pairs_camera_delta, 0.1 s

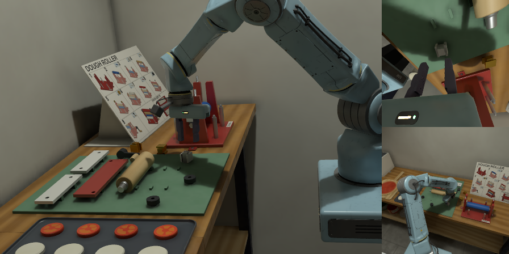R -22 26 1288, 6 98 19, -88 -4 47, 35. Base. Camera 469, -11 -95 -29

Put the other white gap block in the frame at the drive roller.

position x=-1 y=+12 z=+5 rotation rx=+0.5 ry=-0.1 rz=+0.2 | base forward=+0 left=+0 turn_left=+0.0
